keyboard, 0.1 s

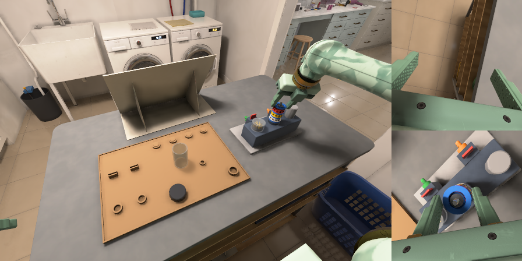R 308 367 516, -7 93 35, 99 11 -8, 46. L -493 447 117, -18 91 38, 91 0 42, 110. Base. Head -25 44. Camera 527, 0 70 72, 100 0 0

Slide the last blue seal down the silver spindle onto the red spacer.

R> f1 z9
